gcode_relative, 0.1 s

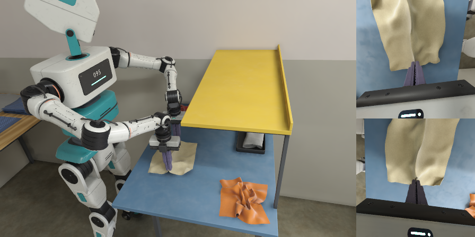R 450 -29 36, 2 0 -100, 99 17 2, 2. L 411 181 37, 1 1 -100, -98 -17 -1, 2. Base. Camera 887 -815 841, -36 77 -52, 92 37 -9

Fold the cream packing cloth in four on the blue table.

T1 G91 G1 X-1.8 Y-2.0 Z13.6 A-0.2 B-0.6 C-1.1 S0.2
T2 G91 G1 X3.7 Y-0.8 Z13.5 A0.0 B-0.2 C-1.3 S0.0
